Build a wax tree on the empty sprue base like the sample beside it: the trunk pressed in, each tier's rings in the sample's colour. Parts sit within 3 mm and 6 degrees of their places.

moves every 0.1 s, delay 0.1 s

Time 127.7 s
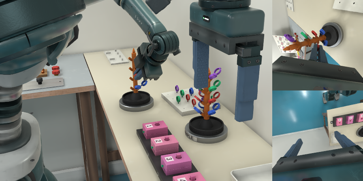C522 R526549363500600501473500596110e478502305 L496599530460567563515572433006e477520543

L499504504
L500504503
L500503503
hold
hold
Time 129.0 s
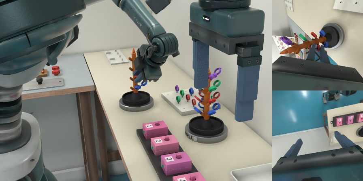C522 R526549363500600501473500596110e478502305 L496600532459567563515572433016e477521544

L501496496
L502491491
L502486487
L504486487499498498504
L506491491499495494500
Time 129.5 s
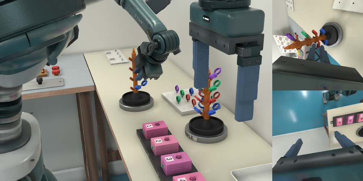C522 R526549363500600501473500596110e478502305 L496597528459567563515572433016e478520543

L507496495498492491500
L509498498496490488500
L510499500496489487500
L511500500496488487500
L512500500495488487500
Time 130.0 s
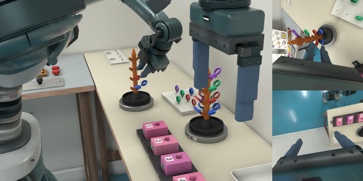C522 R526549363500600501473500596110e478502305 L501594526463576553538565434020e475517545

L512500500495488487500
L511501501495487488500
L512502501495486489500
L512503501494486489500
L512502501494486489500
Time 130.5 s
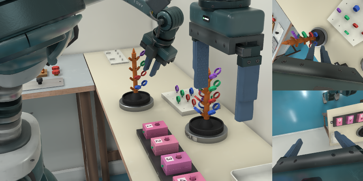C522 R526549363500600501473500596110e478502305 L507594526471588538567547442020e470517550

L511502501494486490500
L512503501494486491500
L512504501494486491500
L512504501493486491500
L511504501493485492500
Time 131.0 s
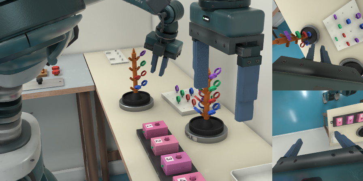C522 R526549363500600501473500596110e478502305 L514596527481596522588527460020e465519553

L512504501493485493500e494501504
L512505501492485493500
L512506501492485493500
L512507501492485494500
L512507500491485495500
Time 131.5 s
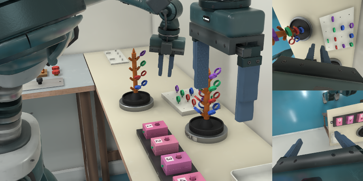C522 R526549363500600501473499596110e478502305 L520599528491600504598509485020e460521556

L512508500491484496500
L512510500491484496500
L512513500491485496500
L511514500491486496500
L509516500492488497500
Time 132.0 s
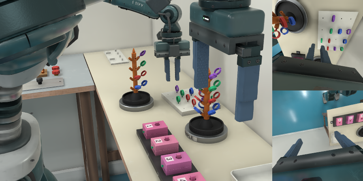C522 R526549363500600501473500596110e478502305 L527604528501599486599501514020e458526557

L508519499493490498500
L506518498495493499500
L503515498497495500500
L502510498
hold
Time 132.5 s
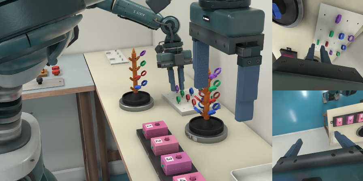C522 R526549363500600501473500596110e478502305 L531613528507597476595500530020e459531556

L500501500500500499500
hold
hold
hold
L500507499
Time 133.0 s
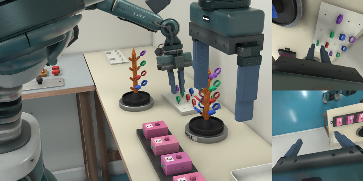C522 R526549363500600501473500596110e478502305 L531614528508597476595500531020e459532556

L500514498
L500516498
L501514499
L501510499
L500506499
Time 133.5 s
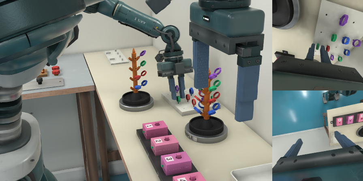C522 R526549363500600501473500596110e478502305 L531620527508597476595500531020e460535554

hold
L500501500
L500500500499500500480
hold
L500500500500500500500
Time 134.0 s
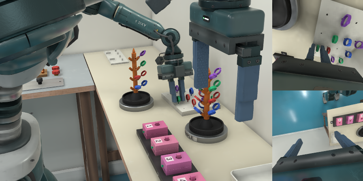C522 R526549363500600501473500596110e478502305 L531622527508597475595500531015e460536554

hold
L500499500
L500496500
L500492500
L500484500
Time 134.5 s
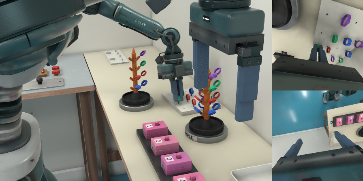C522 R526549363500600501473500596110e478502305 L531621527508597475595500531007e460536554

L499477500
L498470496503504501500e499482504
L496466492506509502500e503480502
L494468488508513502500e504482500
L491474486509514503500e508485497
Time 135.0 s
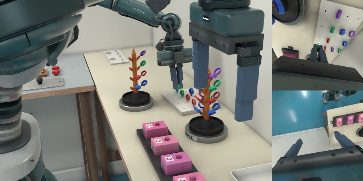C522 R526549363500600501473500596110e478502305 L530608525506598479597499525007e459528556

L491480486510515504500e510486495
L490484487510516504500e513487493
L490486488509516504500
L489488490509516505500
L489490491509516506500
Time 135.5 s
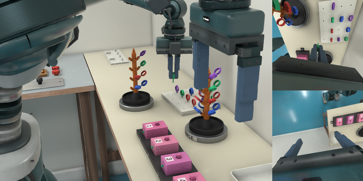C522 R526549363500600501473500596110e478502305 L525597518496600497600504496007e464521554

L489491493509515507500
L489491494508515507500
L488492495507516507500
L488493497507516508500
L488493499507515509500
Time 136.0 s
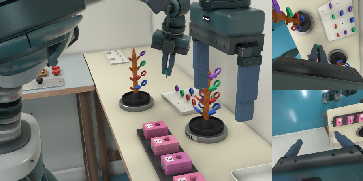C522 R526549363500600501473500596110e478502306 L519591513485598515593519468007e470517549

L488493500507515509500
L487494501507515509500
L487495502506514510500
L487495504506514511500
L487496506506514511500
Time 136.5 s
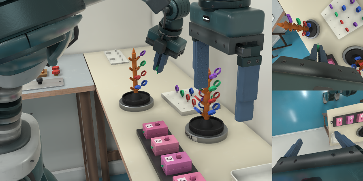C522 R526549363500600501473500596110e478502306 L512588513475591532575539447007e475514545

L486496507506513512500
L486496508505513512500
L487497510505513513500e505491494
L486497512505513513500e506485491
L486498513505512513500
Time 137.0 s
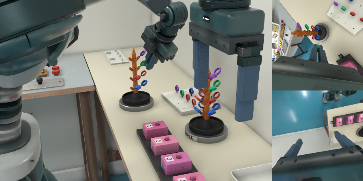C522 R526549363500600501473500596110e478502305 L505586517466580549548559436007e478512542

L487499514504511513500
L488500515503509512500
L490502514503508510500
L493503513502506508500
L496506511501503504500
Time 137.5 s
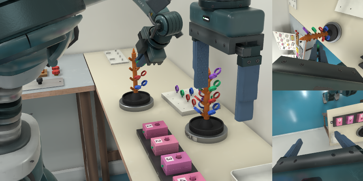C522 R526549363500600501473500596110e478502306 L498586525460568561520572433007e478510541

L498508509
L499506506
L499503503500500500500
hold
L500501500
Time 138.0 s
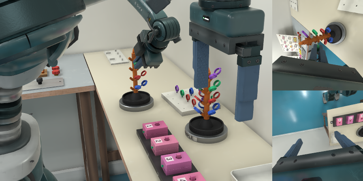C522 R526549363500600501473500596110e478502306 L496588529459566563515573433007e477511543

hold
hold
hold
L500501501
L500503503
L499505504
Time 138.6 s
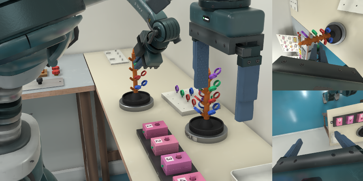C522 R526549363500600501473500596110e478503306 L496589529459566563515573433007e477512543

L499505504
L499504504
L499503504
L500503503
L500503502
